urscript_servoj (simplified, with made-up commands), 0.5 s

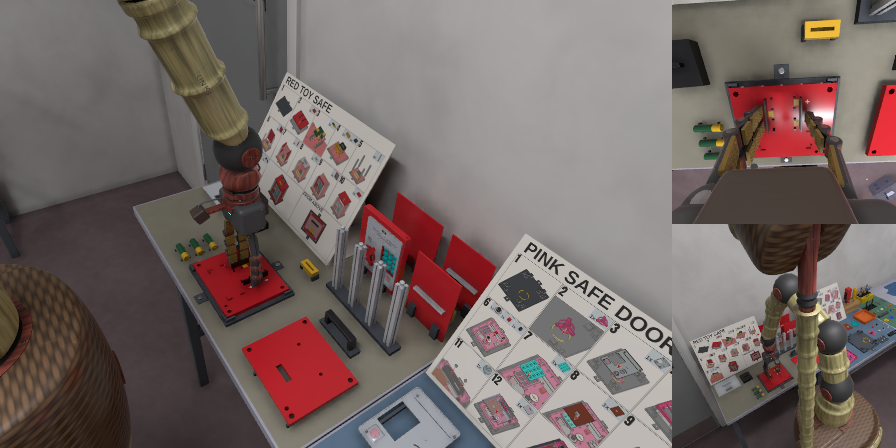R joints -8 14 39 105 1 22 7, 482 62 839, -1 0 -100, 0 -100 0, 68. Torso joints 234. Base. Camera 207 -564 1514, 48 60 -63, 81 -58 7
servoj([-0.1317, 0.2405, 0.6796, 1.8300, 0.0102, 0.3918, 0.1269])
rq_move(124)
set_torso([0.234])
set_base([0.000, 0.000, 0.0000])

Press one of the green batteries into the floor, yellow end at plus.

servoj([-0.2002, 0.1162, 0.6331, 1.9054, 0.0012, 0.4855, -0.1834])
rq_move(202)
set_base([0.000, 0.000, 0.0001])
